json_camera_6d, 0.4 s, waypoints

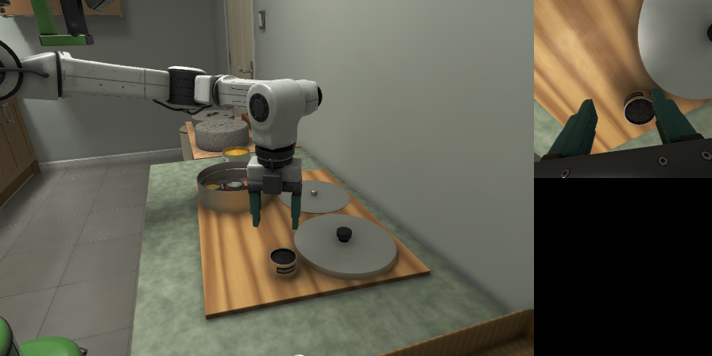R 17 81 616, 2 91 42, 99 5 -15, 65. Base. Camera 429, -2 -91 -41
{"arm": {"position": [0.017, 0.081, 0.616], "rotation": [0.159, -0.414, 0.896, 0.987, 0.046, -0.154], "gripper": 0.065}, "base": [0.000, 0.000, 0.000]}

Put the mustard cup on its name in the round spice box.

{"arm": {"position": [0.030, 0.111, 0.583], "rotation": [0.303, -0.403, 0.863, 0.953, 0.107, -0.285], "gripper": 0.065}, "base": [0.000, 0.000, 0.000]}
